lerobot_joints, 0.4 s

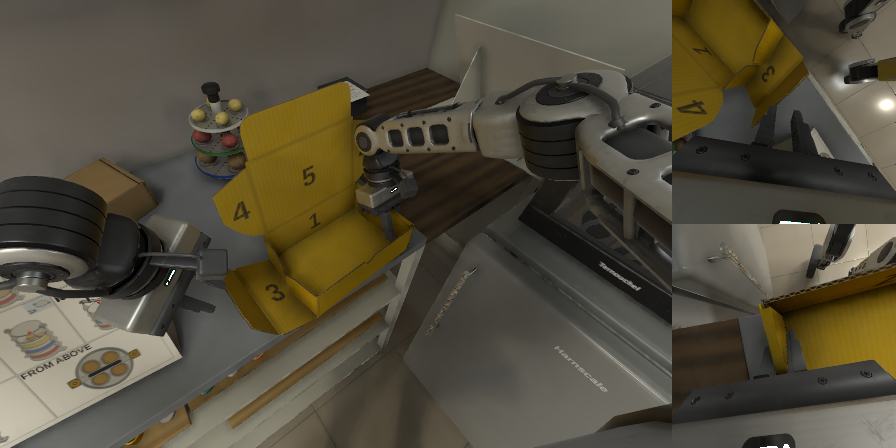R joints 82 16 -119 52 107 -84 5, 479 -200 22, -35 -18 -92, -47 88 1, 9. L joints 96 52 -109 138 -111 65 -27, 323 120 154, 21 -22 -95, -85 45 -29, 21. Torso joints 469. Base. Head -10 50. Camera 112 -13 518, 63 -11 -76, -17 -98 0
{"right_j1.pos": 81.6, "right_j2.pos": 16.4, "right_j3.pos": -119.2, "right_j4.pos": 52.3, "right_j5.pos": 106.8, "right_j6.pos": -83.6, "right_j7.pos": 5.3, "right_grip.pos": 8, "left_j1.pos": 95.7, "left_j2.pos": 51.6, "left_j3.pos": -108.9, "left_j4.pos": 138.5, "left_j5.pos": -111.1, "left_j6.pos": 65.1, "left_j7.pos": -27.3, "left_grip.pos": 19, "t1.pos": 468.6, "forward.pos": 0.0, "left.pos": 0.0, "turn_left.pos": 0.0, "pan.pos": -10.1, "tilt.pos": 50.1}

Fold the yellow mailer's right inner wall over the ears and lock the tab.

{"right_j1.pos": 78.9, "right_j2.pos": 12.8, "right_j3.pos": -119.6, "right_j4.pos": 44.0, "right_j5.pos": 108.0, "right_j6.pos": -87.5, "right_j7.pos": 2.6, "right_grip.pos": 0, "left_j1.pos": 91.7, "left_j2.pos": 56.7, "left_j3.pos": -116.7, "left_j4.pos": 138.8, "left_j5.pos": -122.0, "left_j6.pos": 54.8, "left_j7.pos": -44.6, "left_grip.pos": 12, "t1.pos": 467.8, "forward.pos": 0.2, "left.pos": 0.2, "turn_left.pos": 0.0, "pan.pos": -10.1, "tilt.pos": 50.0}
